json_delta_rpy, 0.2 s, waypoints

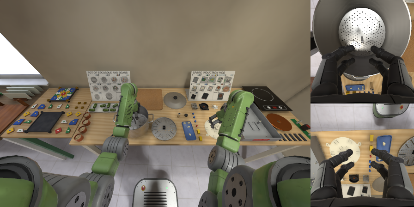R 455 -412 201, 0 0 -100, 0 100 0, 43, tips 18 -30 146, 18 30 146, -18 30 146, -18 -30 146. L 559 150 165, 1 0 -100, 100 0 1, 37, tips 18 27 146, 18 -26 146, -18 -26 146, -18 26 146. Base. Head 0 49. Camera 112 -1 818, 65 0 -76, 0 -100 0

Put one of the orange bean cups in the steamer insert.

{"right": {"position": {"x": 0.0, "y": -0.2, "z": -0.1}, "rotation": {"roll": -0.1, "pitch": -0.1, "yaw": 0.0}, "grip": 0.35, "thumb": {"thumb_x": 0.0, "thumb_y": -0.2, "thumb_z": 0.1}, "index": {"index_x": 0.0, "index_y": 0.9, "index_z": -0.2}, "middle": {"middle_x": 0.0, "middle_y": 0.9, "middle_z": -0.2}, "ring": {"ring_x": 0.0, "ring_y": 0.1, "ring_z": -0.2}}, "left": {"position": {"x": -3.9, "y": 15.9, "z": 11.4}, "rotation": {"roll": -0.4, "pitch": 0.1, "yaw": 3.5}, "grip": 0.43, "thumb": {"thumb_x": 0.0, "thumb_y": 8.4, "thumb_z": 0.2}, "index": {"index_x": 0.0, "index_y": -8.9, "index_z": -0.1}, "middle": {"middle_x": 0.0, "middle_y": -8.9, "middle_z": -0.1}, "ring": {"ring_x": 0.0, "ring_y": 8.9, "ring_z": -0.1}}, "base": {"forward": -0.2, "left": 0.0, "turn_left": 0.0}, "head": {"pan": -0.2, "tilt": 0.0}}
